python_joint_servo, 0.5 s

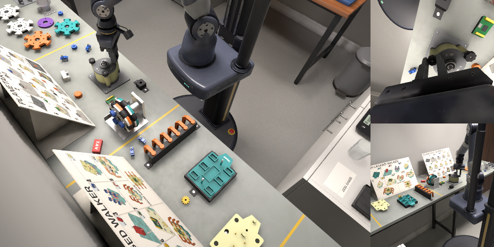R joints 22 23 109 0 48 -160, 381 -129 957, 0 0 -100, 66 75 0, 22. Torso joints 528. Base. Camera 627 627 1669, -35 -41 -84, -81 58 6
arm.servo_j([0.382, 0.410, 1.900, -0.003, 0.832, -2.795])
arm.gripper.move(0.022)
torso.move(0.528)
base.move(0.000, 0.000, 0.000)

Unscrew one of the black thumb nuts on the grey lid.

arm.servo_j([0.381, 0.409, 1.898, -0.003, 0.835, -2.884])
arm.gripper.move(0.032)
